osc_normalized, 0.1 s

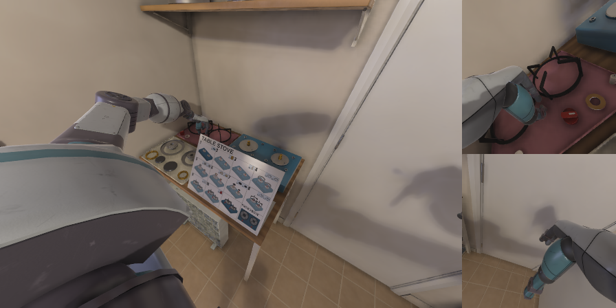R 673 -287 247, 0 0 -100, 100 0 0, 119, tips 21 -14 152, 30 130 154, 6 130 155. L 619 861 47, 0 -1 -100, -100 1 0, 9, tips 21 -37 153, 24 -79 155, 9 -55 93. Base. Head 45 42. Camera 98 59 688, 52 53 -67, 71 -71 0

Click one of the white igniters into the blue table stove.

[0.000, 0.000, 0.000, 0.000, 0.000, 0.000, -1.00, 0.000, 0.000, 0.000, 0.000, 0.000, 0.000, 0.000, 0.000, 0.000, 0.004, 0.000, -0.032, 0.000, 0.000, 0.000, 0.85, 0.000, 0.000, 0.000, 0.000, 0.000, 0.000, 0.000, 0.000, 0.000, 0.000, 0.000, 0.000, 0.000, 0.000]
